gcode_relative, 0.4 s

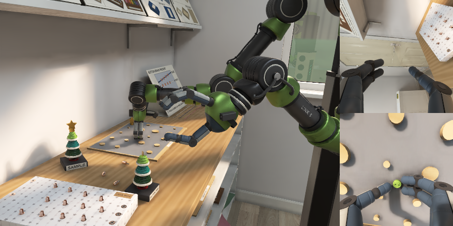R 635 -310 810, 0 -1 -100, 0 100 -1, 18, tips 0 -18 129, 12 17 131, -12 16 130. L 507 337 1093, 96 26 -13, -13 -3 -99, 53, tips 0 35 145, 12 -35 146, -12 -35 146. Base. Camera 512 907 1265, -1 -96 -26, -100 0 4

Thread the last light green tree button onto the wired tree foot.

T1 G91 G1 X0.0 Y0.3 Z12.3 A0.5 B-0.3 C4.6 S18.6
T2 G91 G1 X0.0 Y0.0 Z0.0 A0.0 B0.0 C0.0 S53.3
